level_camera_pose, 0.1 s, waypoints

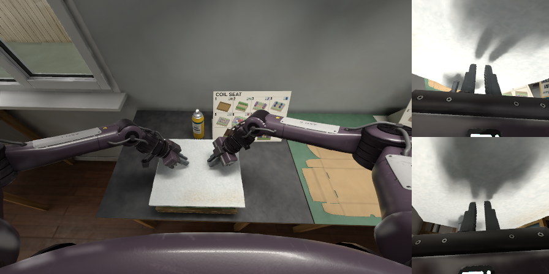R 24 633 324, -54 84 -9, 36 13 -93, 13. L -91 631 331, 54 84 8, -36 14 92, 14. Base. Head 0 54. Camera 817, 0 81 59, 100 0 0
R506658331446584491536513407013 L477658333554584508464514592014 B500500500 E500500

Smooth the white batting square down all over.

R499660332436577498507503400013 L484660333564577501493504600014 E498500
